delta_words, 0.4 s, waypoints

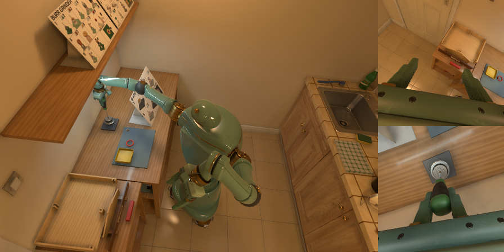R -526 1173 1146, -1 100 -1, -22 -1 -97, 29. L 1 778 323, -65 75 -17, -25 0 97, 85. Camera 2195, 6 77 64, 100 -7 0

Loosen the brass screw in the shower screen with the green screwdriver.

R right 2 down 3 away 1 tipaway 1 ccw 56 close 29 L left 1 away 1
